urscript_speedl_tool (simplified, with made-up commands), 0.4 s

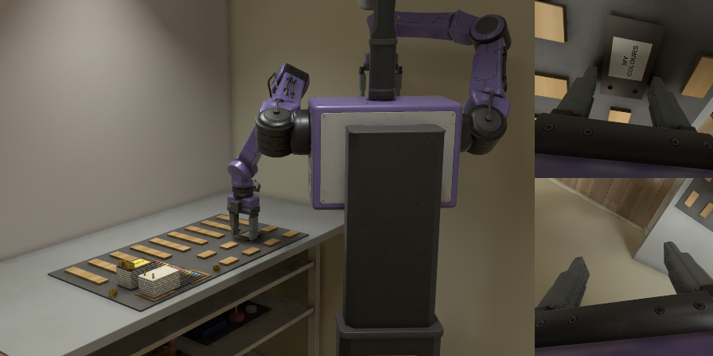R 337 217 1935, 0 100 0, -100 0 -1, 94. L -81 649 1923, 0 100 0, 79 0 -61, 64. Base. Camera 678, 0 24 97, 100 1 0

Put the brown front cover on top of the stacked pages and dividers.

right: speedl(in_tool([0.000, 0.000, 0.000, 0.00, 0.00, 0.00]), a=5)
right: rq_move(0)
left: speedl(in_tool([0.000, 0.000, 0.000, 0.00, 0.00, 0.00]), a=5)
left: rq_move(125)
set_base([0.000, 0.000, 0.000])
